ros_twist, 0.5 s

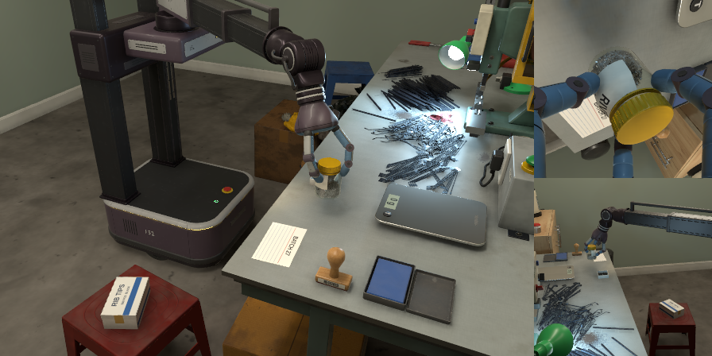R 812 -609 819, 35 -28 -89, 70 -56 45, 47, tips 0 -30 146, 31 18 146, -25 15 146. Camera 1039 -1441 1302, -35 79 -50, 91 40 1

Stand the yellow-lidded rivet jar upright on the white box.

twist: {linear: {x: -0.146, y: -0.028, z: -0.001}, angular: {x: 0.00, y: 0.00, z: -0.13}}
gripper: {position: 0.033}
thumb: {thumb_x: 0.000, thumb_y: 0.000, thumb_z: 0.000}
index: {index_x: 0.000, index_y: 0.000, index_z: 0.000}
middle: {middle_x: 0.000, middle_y: 0.000, middle_z: 0.000}
